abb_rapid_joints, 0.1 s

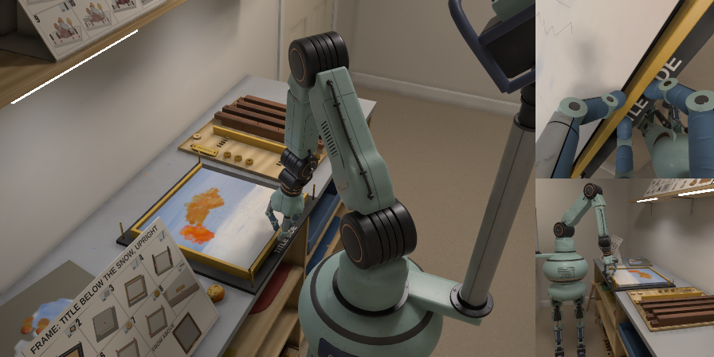R joints 133 42 130 72 13 68, -273 -318 45, 0 -19 -98, 3 98 -20, 28, tips 0 -7 145, 26 15 145, -26 15 146. Torso joints 299. Base. Camera 870 148 1110, -74 -33 -59, -41 91 1
MoveAbsJ [132.6,41.7,130.0,72.2,12.5,68.4], vmax, fine, tool0;
g_MoveTo 28.4;
Set_thumb [0.0,-7.0,145.3];
Set_index [25.7,14.6,145.2];
Set_middle [-26.2,14.8,145.7];
Set_torso [299.0];
Set_base [0.0,0.0,0.0];

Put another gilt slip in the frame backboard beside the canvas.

MoveAbsJ [132.2,42.0,129.2,64.3,12.4,76.6], vmax, fine, tool0;
g_MoveTo 13.3;
Set_thumb [0.0,-0.2,141.7];
Set_index [23.6,8.7,143.6];
Set_middle [-26.4,9.7,144.8];
Set_base [-0.2,0.0,0.0];
